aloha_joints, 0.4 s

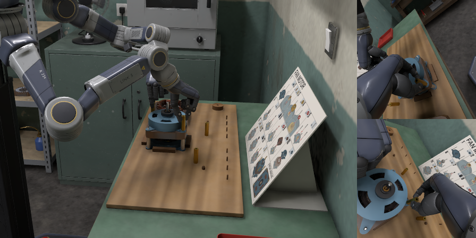R joints 28 53 -64 89 45 -73 7, 547 -52 129, -1 -1 -100, 79 61 -1, 0, tips 14 38 124, 16 59 125, 7 44 63, -10 41 57, -22 41 51. L joints 43 61 -81 98 82 -71 -34, 436 55 129, 0 1 -100, -13 99 1, 0, tips 15 -36 124, 17 -57 125, 7 -44 63, -10 -41 57, -22 -41 51. Torso joints 644. Base. Camera 659 -1272 643, -9 92 -39, 99 11 2
[0.747, 1.065, -1.409, 1.710, 1.425, -1.238, -0.593, 0.00, 0.015, -0.036, 0.124, 0.017, -0.057, 0.125, 0.007, -0.044, 0.063, -0.010, -0.041, 0.057, -0.022, -0.041, 0.051, 0.493, 0.918, -1.116, 1.550, 0.785, -1.282, 0.116, 0.00, 0.014, 0.038, 0.124, 0.016, 0.059, 0.125, 0.007, 0.044, 0.063, -0.010, 0.041, 0.057, -0.022, 0.041, 0.051, 0.644, 0.000, 0.000, 0.000]

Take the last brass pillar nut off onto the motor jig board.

[0.762, 0.885, -1.450, 1.995, 0.687, -1.343, 0.438, 0.00, 0.018, -0.052, 0.118, 0.018, -0.043, 0.120, 0.007, -0.045, 0.062, -0.010, -0.043, 0.056, -0.021, -0.041, 0.051, 0.407, 1.066, -1.047, 1.169, 1.391, -1.390, -0.913, 0.00, 0.017, 0.055, 0.118, 0.019, 0.044, 0.120, 0.007, 0.045, 0.063, -0.010, 0.043, 0.056, -0.022, 0.042, 0.050, 0.644, 0.000, 0.000, 0.000]
